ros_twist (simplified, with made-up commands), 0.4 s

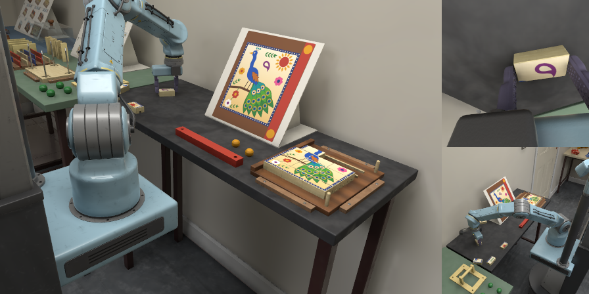R 535 382 23, 0 -1 -100, -90 44 -1, 58. Base. Camera -249 -681 443, 63 64 -45, 73 -68 4

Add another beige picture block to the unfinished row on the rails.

twist: {linear: {x: 0.000, y: 0.000, z: 0.000}, angular: {x: 0.00, y: 0.00, z: 0.00}}
gripper: {position: 0.045}
cmd_vel: {linear: {x: 0.000, y: 0.000}, angular: {z: 0.000}}
